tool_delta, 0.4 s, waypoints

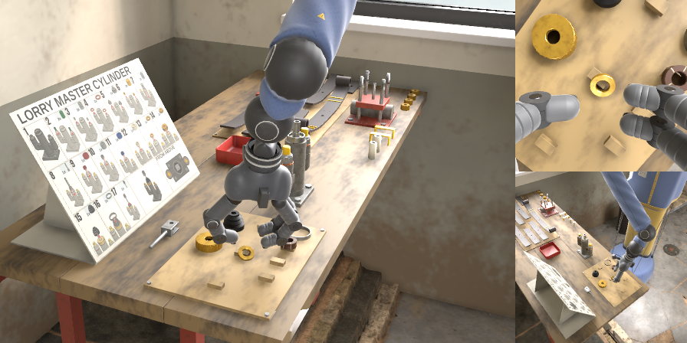R -5 583 989, -11 96 25, 97 6 22, 38, tips 0 -31 159, 15 29 160, -15 29 160. Base. Camera 629, 1 41 91, 100 -2 0

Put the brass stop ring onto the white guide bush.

R494507500500515437499t500500500i500500500m500500500 B500500500
